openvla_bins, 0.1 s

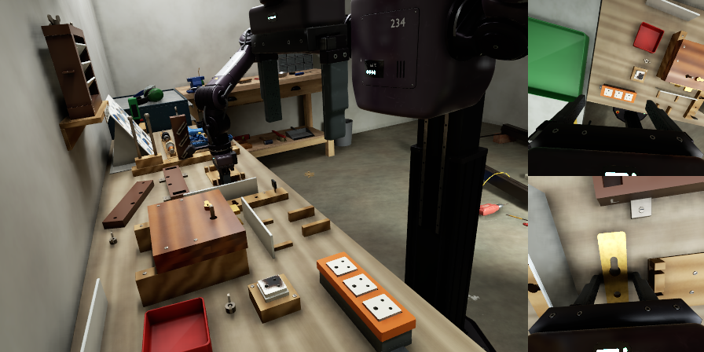R -118 39 1109, 11 92 37, -30 -32 90, 60. L 41 -66 397, 11 92 37, -48 -28 83, 110. Base. Camera 445, -11 -92 -37

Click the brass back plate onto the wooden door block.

129 128 127 128 128 128 47 128 128 128 128 128 128 255 128 128 128
